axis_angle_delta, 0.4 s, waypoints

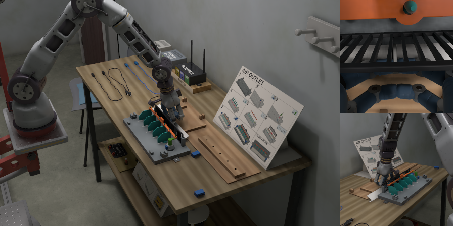R 840 -215 16, 20 -1 -98, 1 100 -1, 0, tips 18 -8 129, 18 7 129, -18 5 129, -18 -5 129. Base. Camera 175 -1574 980, 37 77 -52, 90 -44 -1

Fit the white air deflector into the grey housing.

position: 0.0 0.0 1.3; rotation: -0.93 -0.33 -0.16 0.2; thumb: 0.0 1.1 -0.8; index: 0.0 -1.9 -1.2; middle: 0.0 -1.8 -1.2; ring: 0.0 1.8 -1.3
base: 0.0 0.0 0.0
